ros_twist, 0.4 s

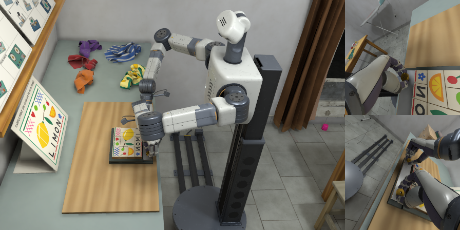R 393 -85 858, 0 0 -100, 8 100 0, 17, tips 15 30 124, 22 62 125, 6 62 125, -10 43 56, -22 42 51. L 392 83 856, -1 0 -100, 53 -85 0, 16, tips 15 -31 124, 24 -63 125, 6 -61 125, -10 -43 56, -22 -42 50. Base. Camera 471 1316 2029, -11 -79 -61, -99 8 7

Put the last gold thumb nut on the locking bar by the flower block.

right_twist: {linear: {x: 0.001, y: 0.001, z: 0.000}, angular: {x: 0.01, y: -0.01, z: -0.87}}
right_gripper: {position: 0.002}
right_thumb: {thumb_x: -0.002, thumb_y: -0.004, thumb_z: 0.000}
right_index: {index_x: 0.001, index_y: 0.005, index_z: 0.003}
right_middle: {middle_x: 0.001, middle_y: 0.003, middle_z: 0.000}
right_ring: {ring_x: 0.000, ring_y: 0.000, ring_z: 0.000}
right_little: {little_x: 0.000, little_y: 0.000, little_z: 0.000}
left_twist: {linear: {x: -0.001, y: 0.000, z: 0.000}, angular: {x: 0.01, y: -0.01, z: -0.86}}
left_gripper: {position: 0.001}
left_thumb: {thumb_x: 0.000, thumb_y: 0.003, thumb_z: 0.003}
left_index: {index_x: 0.000, index_y: 0.000, index_z: 0.000}
left_middle: {middle_x: 0.000, middle_y: 0.000, middle_z: 0.000}
left_ring: {ring_x: 0.000, ring_y: 0.000, ring_z: 0.000}
left_little: {little_x: 0.000, little_y: 0.000, little_z: 0.000}
cmd_vel: {linear: {x: 0.000, y: 0.000}, angular: {z: 0.000}}
